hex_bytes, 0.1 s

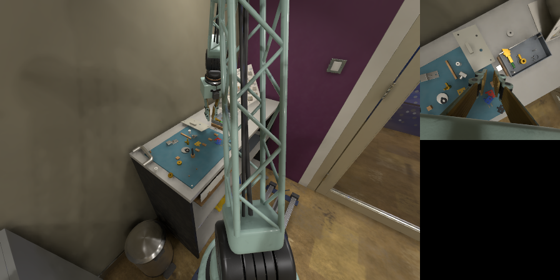R 5 501 840, -5 98 21, 96 -1 28, 21. Head -53 39. Camera 618, 0 63 77, 100 0 0

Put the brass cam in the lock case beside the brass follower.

79474B7E07D27C490CE19800800
